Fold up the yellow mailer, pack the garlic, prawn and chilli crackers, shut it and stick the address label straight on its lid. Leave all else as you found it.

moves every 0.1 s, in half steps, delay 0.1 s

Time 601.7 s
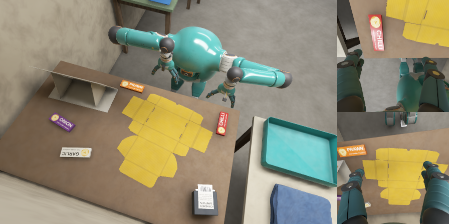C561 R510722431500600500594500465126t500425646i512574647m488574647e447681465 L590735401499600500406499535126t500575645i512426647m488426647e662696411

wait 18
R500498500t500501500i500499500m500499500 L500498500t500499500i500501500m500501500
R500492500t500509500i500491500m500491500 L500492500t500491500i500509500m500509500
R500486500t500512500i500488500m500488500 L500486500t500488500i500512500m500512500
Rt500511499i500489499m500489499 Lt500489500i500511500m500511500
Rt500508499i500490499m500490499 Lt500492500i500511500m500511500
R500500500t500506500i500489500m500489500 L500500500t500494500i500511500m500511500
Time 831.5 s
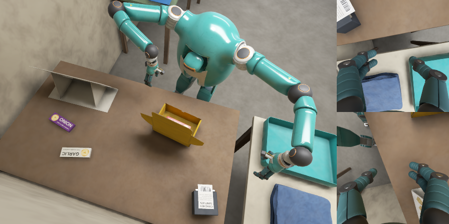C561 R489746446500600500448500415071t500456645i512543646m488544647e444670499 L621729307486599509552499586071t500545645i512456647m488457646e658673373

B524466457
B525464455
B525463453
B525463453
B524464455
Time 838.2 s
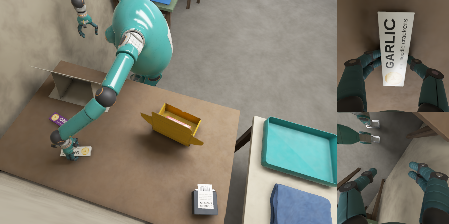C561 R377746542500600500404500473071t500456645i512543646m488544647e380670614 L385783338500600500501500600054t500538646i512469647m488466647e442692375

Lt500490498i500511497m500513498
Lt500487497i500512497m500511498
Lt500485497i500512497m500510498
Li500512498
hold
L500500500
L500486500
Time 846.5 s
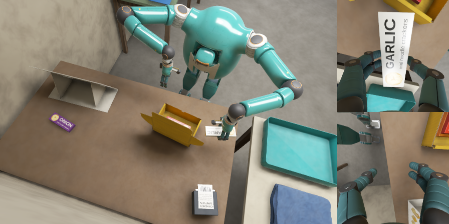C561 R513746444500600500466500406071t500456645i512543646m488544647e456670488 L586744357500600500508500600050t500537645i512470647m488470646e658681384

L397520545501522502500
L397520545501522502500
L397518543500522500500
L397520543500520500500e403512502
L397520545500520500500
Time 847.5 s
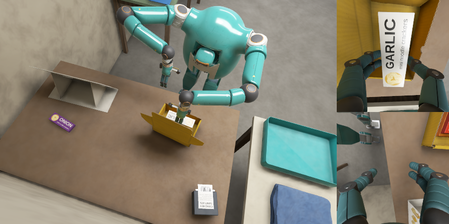C561 R513746444500600500466500406071t500456645i512543646m488544647e456670488 L534754379501600500543500591050t500537645i512470647m488470646e610691384

hold
hold
hold
L495510503500502500500
L491522504
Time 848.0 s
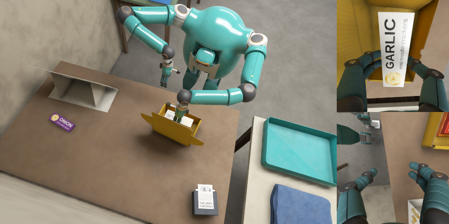C561 R513746444500600500466500406071t500456645i512543646m488544647e456670488 L533754380500600500544500590050t500537645i512470647m488470646e607691385

L489542505500502500500
L491556504e490524507
L495560503500502500500
L500552500
L502542499
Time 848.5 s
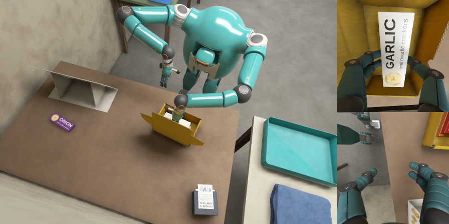C561 R513746444500600500466500406071t500456645i512543646m488544647e456670488 L531767381501600500546499589050t500537645i512470647m488470646e604697387

L500528500
L500514500
L500504500
hold
hold
Lt500493499i500506499m500505499
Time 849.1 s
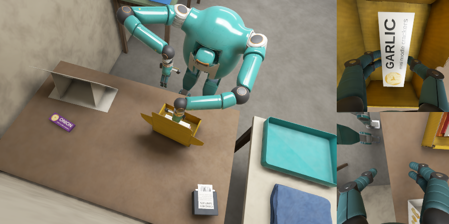C561 R513746444500600500466500406071t500456645i512543646m488544647e456670488 L531773381501600500546500589050t500538645i512470647m488470646e604701388

Lt500501500i500501500m500501500
Lt500502500i500499500m500498500
Lt500502500i500497500m500497500
Lt500503500i500496500m500496500
Lt500507500i500489500m500489500
Lt500507500i500489500m500489500
Lt500502500
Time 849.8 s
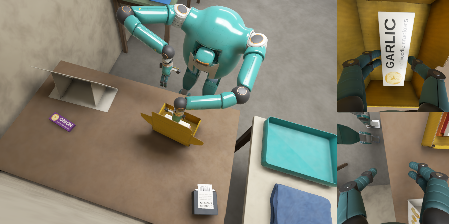C561 R513746444500600500466500406071t500456645i512543646m488544647e456670488 L531773381500600500546500589061t500543645i512464647m488465646e604701388

hold
hold
hold
hold
R496494491496482500500t500509500i500491500m500492500 L500478500t500492500i500508500m500509500
R491488482494460501500t500512500i500488500m500488500 L500452500500502500500t500488500i500512500m500512500
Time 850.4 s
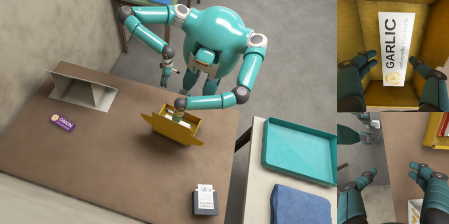C561 R513746444500600500467500405070t500456645i512543646m488543647e456670488 L531772381501600500546499589071t500545646i512456647m488457646e604701388

R484482472489436501500t500512500i500488500m500488500 L505426497498508501500t500488500i500512500m500512500
R480480463485418501500t500512500i500488500m500488500 L516416497499520503500t500488500i500512500m500512500
R479476457485410501500t500507500i500493500m500492500 L531420487495538504500m500507500e544450481
R479476457486410502500t500504499i500497499m500497499 L545436483494556505500t500496499i500504499m500503499e561458479
R476476456486408502500t500503500i500498500m500497500e497494512 L558450477493570508500t500497500i500503500m500503500e577470480
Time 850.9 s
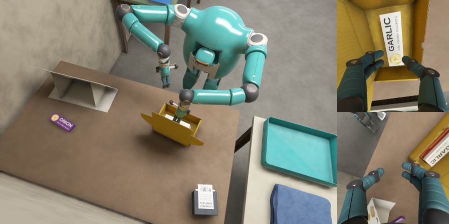C561 R509740434504599490535489407037t500473646i512527646m488527647e455669492 L535752379498600498564503577038t500528646i512473647m488473646e610690384

R476476456486408502500t500503500m500498500 L567460474491582509500t500497500i500502500m500502500e590478483
R476472451487410502500t500507498i500495499m500494499 L571462472491588509500t500492498i500506499m500505499e594482488
R472474447488412503500t500500501i500499500m500499500 L573466471493590508500t500499500i500501500m500500501e593486495
R467474436488416503500t500504499i500497499m500497499 L575466471492590506500t500495499i500504499m500504500e591486500
R464472426487420502500t500499501i500499501m500499501 L571462468490592507500t500501501i500501500m500501500e585486506
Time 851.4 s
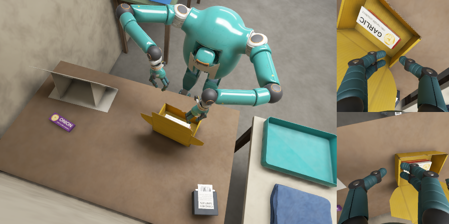C561 R502733421513598485592483465030t500477645i512524646m488523646e455669493 L554741372486599497599514508029t500523645i512477646m488476646e634684381

R460474417487424502500t500503499i500498500m500498500 L561466466490592507500t500497500i500503500m500503500e568490507
R456468408486428502500t500498501i500499501m500500501 L548464461490592507500t500502501i500500501m500500501
R454468405484430503500 L527462451490592507500
R451470404484430503500 L505460442488592508500i500499500m500499500
R452474405482430504500 L483460437487590511500
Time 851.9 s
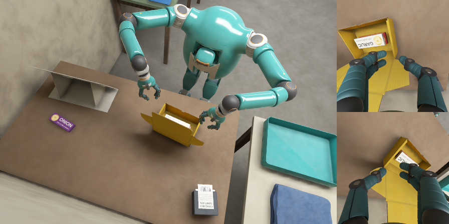C561 R490725397522596486592484534029t500477646i512523647m488523647e460673479 L566731361479598505569518430028t500523645i512478647m488477647e650682382

R456480410479430503500 L470462433486590513500
R460488422476432505500e555506429 L467464432483590515500e433492495
R465494432475436508500e554502438 L466472434480588514500e428488497
R476500456479450508500e538504459 L469480440477584516500e429492501
R489510477485468505500e516508483 L473494449477576516500e437500504
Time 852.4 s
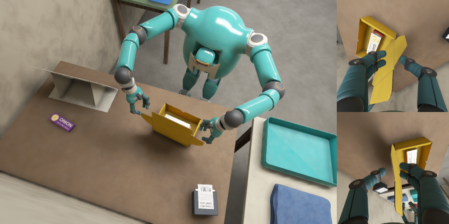C561 R480721376529594484554497584029t500476646i512522647m488523647e474676460 L558722343473595513491511401029t500523646i512478646m488477647e634680381

R493504490489484505500 L483498464480556514500
L490506480486536509500
L497508490493516503500
L498502496496504502500
hold
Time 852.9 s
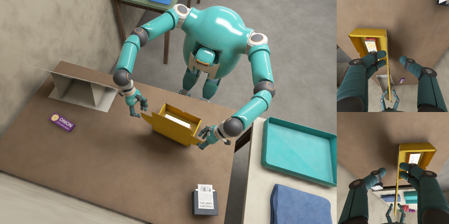C561 R479722374529594482545504589029t500476646i512522647m488523647e476677457 L555722336469594513454497411029t500523646i512478646m488477647e624681381

hold
R510516506t500505500i500496500m500495500 L505520506500502500500t500496500i500504500m500504500
R521534512499498498500t500506500i500495500 L510538511500506500500t500495500m500505500
R520544508t500506500i500495500m500494500 L505546511t500495500i500504500m500505500
R512542503t500506500i500495500m500494500 L496542511t500495500i500505500m500505500
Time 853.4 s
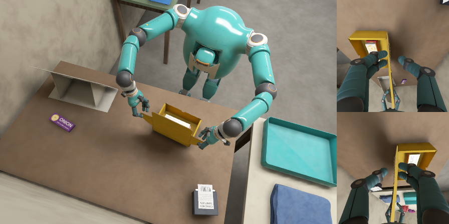C561 R482728376529594481544504590019t500482646i512518647m488518647e472681460 L556729338469594513452497412020t500519646i512481646m488481647e628685381

R512540501t500506500i500495500m500494500 L494542510t500495500m500505500
R511538499t500506500i500495500m500494500 L495536507t500495500i500505500m500505500
R506522499t500506500i500495500m500494500 L497522504t500495500i500505500m500505500
Rt500506500i500495500m500494500 Lt500495500i500505500m500505500
Rt500506500i500495500m500494500 Lt500495500i500505500m500505500
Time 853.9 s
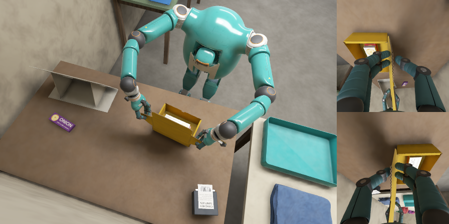C561 R484735376530594481544504590004t500490646i512512647m488511647e472685461 L555736340469594513452497412008t500512646i512487647m488488647e629689381

R498500501t500501500i500495500m500494500 Lt500495500i500501500m500505500
Rt500502499i500498499m500498499 Lt500495500i500499500m500506500
R500502500500502500500t500508496i500495497m500495497 L500500500500498500500t500498499i500502499m500502499
R502500504500510500500t500515493i500492496m500491495 L502500504500490500500t500493496i500507498m500506497
R504500509503522501500t500517491i500490495m500489494 L503500510500478500500t500488493i500511496m500510495
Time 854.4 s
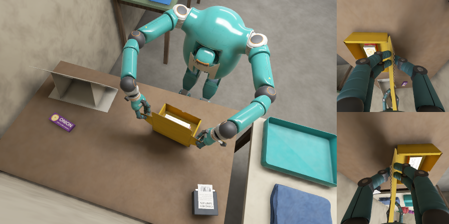C561 R484735376529594481546504589000t500492646i512509646m488507647e472685461 L555736340468594513454497412001t500508646i512489647m488491647e629689381

R509498514503534501500t500516492m500488495 L505498515500466500500t500486492i500511495m500512494e539494499
R512496516501544502500i500490496 L505498520501456497500t500486493i500510496e542490500
R515496517501550502500m500487494e475480532 L504498522501450497500m500512494e540490501
R517500516502552499500e483478524 L502498523502448499500i500508497
R520496515502552499500 L501496526502450499500
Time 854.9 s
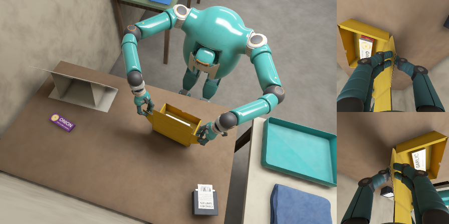C561 R486735380519595473575504566000t500493645i512507646m488508647e466682468 L556736344468595500489497401000t500507645i512493646m488491646e639688381

R525498515504550498500 L500500527502450499500
R525500515504550498500 L498502528504448498500
R526500512504550498500 L496502529504450498500
R528500511502552499500 L494502529502450499500
R528502513502552499500 L495502531503450501500
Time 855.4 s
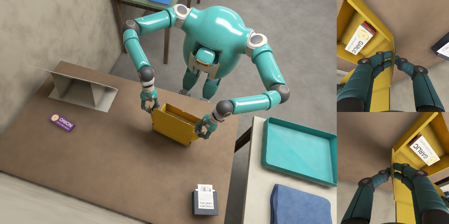C561 R492735384504595469598502519000t500493645i512507646m488508646e464677471 L557736351473595485541497409000t500507645i512493646m488492646e644686381

R528504513497550499500e508482494 L495504531501450502500
R528506511496550500500 L494506529497450504500
R528506511491550500500 L492508530495450507500
R528510513489548501500 L492512530494450510500
R528512511487548500500 L492512529493452512500
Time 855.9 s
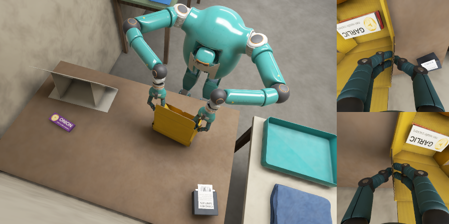C561 R498736387490593465597502476000t500493645i512508646m488508646e465674470 L556737358478593472575497434000t500507645i512492646m488492646e643685381

R527512509486548498500 L493514526494452514500e488506497
R527514509483548497500 L492516524494452516500
R526518512481544498500 L494520525491456518500
R522528523471528505500e504514494 L505530529476472520500
R521540534461510516500 L517542534464490522500
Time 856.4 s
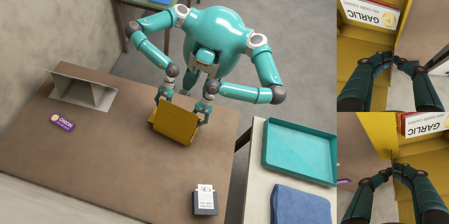C561 R505739390474586456579493439000t500493645i512508646m488508646e468675467 L554740365479586454595507470000t500507645i512492646m488492646e641688381

R519550540457502521500 L520552537458498523500
R520560541457500521500 L521562539457500521500
R516564537460496524500 L520562532458506518500
R509562533465490528500 L519560526457510512500
R503558530471488532500t500512494m500484493e518566482 L520558519458512505500t500488494m500515494
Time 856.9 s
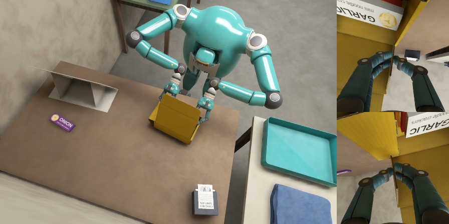C561 R509750398460555427582486444000t500495645i512509646m488509647e468688465 L559750373463555425593514465000t500506644i512493646m488490646e645702383

R499554525476486534500 L518554514460514499500e503550512
R496540515482490527500 L514540506468512498500t500490495i500507497
R499518507486494518500t500509495i500493497m500491496 L506518504478506500500t500491496m500508497
R499510503m500492496 L504510503488502499500
Lt500491495
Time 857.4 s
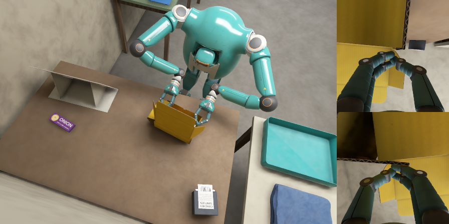C561 R509759402457531415589496454000t500498643i512504645m488504645e472701462 L562760376455532416589503454000t500502643i512496644m488496645e646714385

R500502500501500502500 L501502497500500500500t500491495i500507497
Lm500508496
Ri500494497 L501500502502500499500i500506498m500507497
R496498502t500498499i500503500m500502499 L496488511508500494500t500505501i500494502m500495501
R494494505t500477503i500521502m500520502 L493474517515504486500t500530505i500476504m500477504
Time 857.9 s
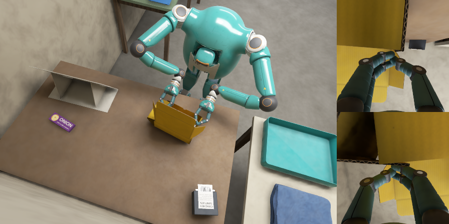C561 R509759403457531415589497454000t500498643i512505645m488504645e472702462 L562759377456534417589503454000t500503643i512495645m488495645e646714385

R490490507t500467503i500532502m500534502 L487470520518512473500t500544504i500460503m500454502
R488488508t500468502i500529501 L483476519517520463500t500544500i500458500
R485486510t500479500i500519500m500520500 L481482516515526457500t500527498m500472498
R484486512 L480486514512530456500e482424486
R482484513 L481488511512532456500
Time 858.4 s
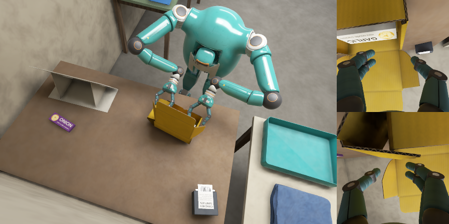C561 R506756405457531415589497454058t500462646i512537647m488537647e469699465 L558753381457557430578484439083t500551646i512451647m488451648e644701382

R483484515 L480490510511534455500
R481488516501500497500 L479492508510534455500
R478492515502502490500 L478494509510534457500
R475498512503504479500e475478535 L477494507511536459500m500499500
R474506510505506469500e472476543 L478496504512538461500
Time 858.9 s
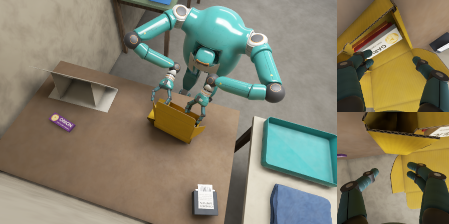C561 R500752409458534416588492453063t500459645i512539647m488540647e464694471 L553752384466579449543465417088t500553646i512448646m488448647e637683381

R472512507506510462500e469478551 L477502502514540464500
R473516504507510454500e468478558 L475506499517542467500
R471518505510510451500 L476510496519544471500
R470518506510510451500 L474512497520546473500
R471516505508510452500 L473510495520546473500
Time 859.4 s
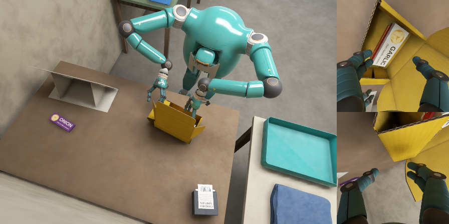C561 R493757411469554422574463444063t500459645i512539647m488540647e456688485 L546753385479594474497473404089t500553646i512448646m488447647e629675382

R471518505508510452500 L473512495520546473500
R470518503507510454500 L475514494518544473500
R473516504506508457500 L476514496517540476500
R480512505507506468500 L481510498514530482500
R487506502504504480500 L488506499508520489500
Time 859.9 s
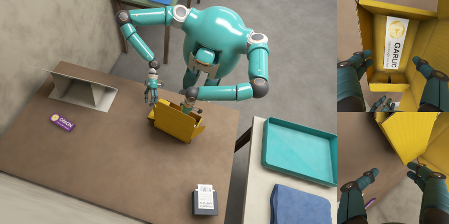C561 R486762412487568428548440436063t500459645i512539647m488540647e451684501 L540756384497600498456496410089t500553646i512448646m488447647e615678383

R494504501502502490500 L497502499503510496500
R498502501 L500500500
L500500500500500500500
hold
hold
